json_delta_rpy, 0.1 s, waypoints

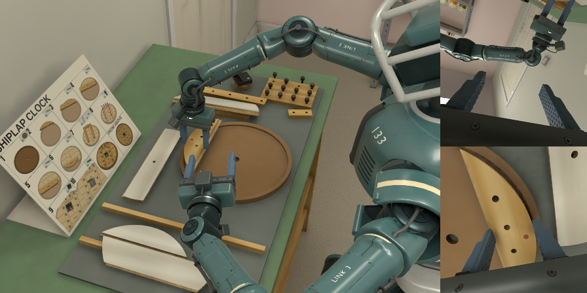R 599 -144 64, -1 0 -100, 100 0 -1, 54. L 451 109 269, 25 -97 0, 95 24 -18, 78. Base. Camera 158 859 1054, 25 -69 -68, -94 -33 -1

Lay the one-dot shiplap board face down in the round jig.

{"right": {"position": {"x": -0.1, "y": 0.1, "z": -7.8}, "rotation": {"roll": 0.4, "pitch": 0.2, "yaw": 0.1}, "grip": 0.40}, "left": {"position": {"x": -0.3, "y": -0.3, "z": 0.2}}, "base": {"forward": -0.6, "left": 0.0, "turn_left": 0.0}}
